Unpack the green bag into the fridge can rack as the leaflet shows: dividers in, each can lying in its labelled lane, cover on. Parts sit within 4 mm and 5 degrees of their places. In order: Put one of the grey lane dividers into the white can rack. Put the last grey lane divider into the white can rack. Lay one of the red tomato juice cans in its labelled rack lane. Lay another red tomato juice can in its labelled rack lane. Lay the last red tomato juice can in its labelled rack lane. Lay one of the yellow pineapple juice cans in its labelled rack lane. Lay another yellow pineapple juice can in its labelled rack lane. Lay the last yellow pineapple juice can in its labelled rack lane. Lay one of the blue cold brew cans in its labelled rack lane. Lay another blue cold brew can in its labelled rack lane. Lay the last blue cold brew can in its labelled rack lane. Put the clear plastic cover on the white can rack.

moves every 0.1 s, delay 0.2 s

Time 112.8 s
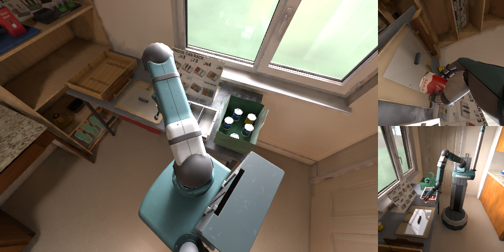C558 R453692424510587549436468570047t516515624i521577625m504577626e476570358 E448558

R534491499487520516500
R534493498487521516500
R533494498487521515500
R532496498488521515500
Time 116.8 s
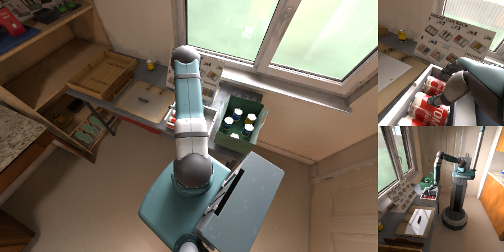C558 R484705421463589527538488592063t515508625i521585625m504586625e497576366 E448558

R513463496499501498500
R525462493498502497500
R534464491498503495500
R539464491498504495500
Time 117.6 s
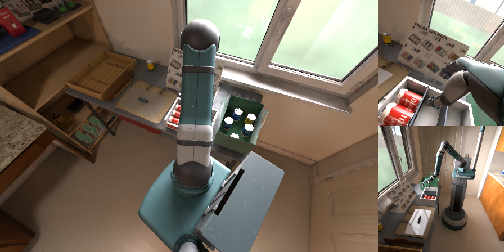C558 R505677416473593526543488589070t515504625i521589625m504589625e507550350 E448558

R543467491496504494500
R544469491496504494500
R545470491496504494500
R548474492495504495500
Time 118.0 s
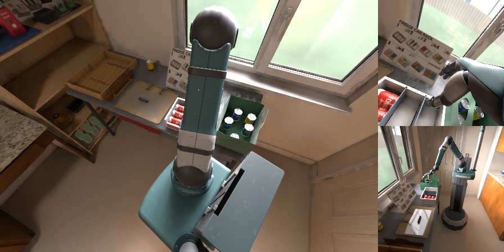C558 R523662412482596522547489587070t515504625i521589625m504589625e513539336 E448558

R550479492494504495500
R552487492494504495500
R554496492494504496500
R554506492494505496500
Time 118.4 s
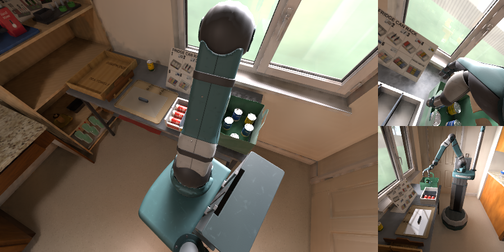C558 R543652409491598516552491585070t515504625i521589625m504590625e517533326 E448558

R554514492494505497500
R552521492495505498500
R549526491496505498500
R547529489497505498500
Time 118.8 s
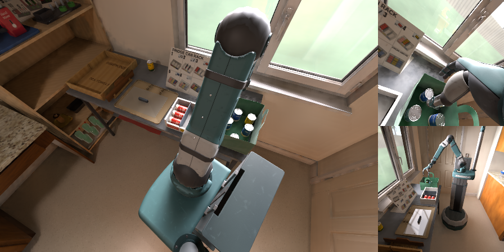C558 R566656406496600508557496582070t515504625i521589625m504590625e526535327 E448558

R545530488497504498500
R544532489497504498500
R540535489498504498500
R529542492498503499500
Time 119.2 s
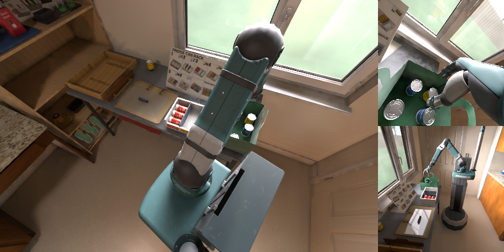C558 R585668402499600502563499578070t515504625i521589625m504589625e537544333 E448558

R518548495
R515548501500501499500
R516542507
R518531510501501499500
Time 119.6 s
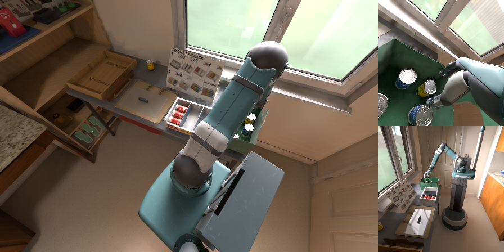C558 R596687400499600499566501576070t515504625i521589625m504590625e549557339 E448558

R517520510
R510509506
R503502502500500500500
hold
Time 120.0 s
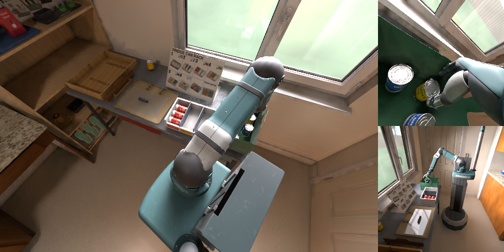C558 R603699404500600500566500575070t515504625i521589625m504590625e555571344 E448558

hold
R500510500t500503500i500497500m500497500
R500521500t500507500i500495500
R499526500t500504500m500496500
